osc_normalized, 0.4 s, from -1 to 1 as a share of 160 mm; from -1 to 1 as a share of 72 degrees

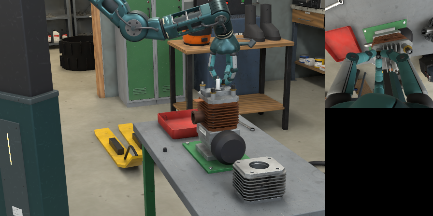R 408 -412 257, 0 1 -100, -99 -16 0, 14, tips 0 -16 152, 12 7 153, -14 8 153. Base. Camera -1030 -1163 664, 78 55 -30, 57 -82 -3

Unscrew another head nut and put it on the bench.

[-0.001, -0.002, 0.000, 0.000, -0.004, -0.496, 1.00, 0.000, 0.023, -0.005, -0.041, -0.027, -0.015, 0.036, -0.024, -0.012, 0.000, 0.000, 0.000]
